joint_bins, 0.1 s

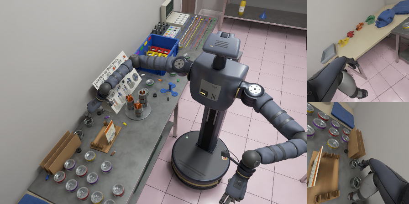R joints 54 78 -54 87 59 -61 29, 549 -572 163, -6 -13 -99, 95 -33 -1, 80, tips 15 -1 124, 23 94 125, 7 94 125, -10 40 66, -21 39 60. L joints 82 66 -73 104 67 -70 47, 580 329 249, 0 -10 -100, -99 -10 1, 75, tips 15 -2 125, 24 -92 125, 7 -92 125, -10 -40 66, -21 -39 60. Torso joints 724. Base. Camera 1060 316 1305, -53 -42 -74, -59 81 -4

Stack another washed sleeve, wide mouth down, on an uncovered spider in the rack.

134 123 118 111 127 135 123 212 128 128 128 128 128 128 128 128 128 128 128 128 128 128 128 128 128 128 128 128 128 128 200 128 128 128 128 128 128 128 128 128 128 128 128 128 128 128 129 128 128 128
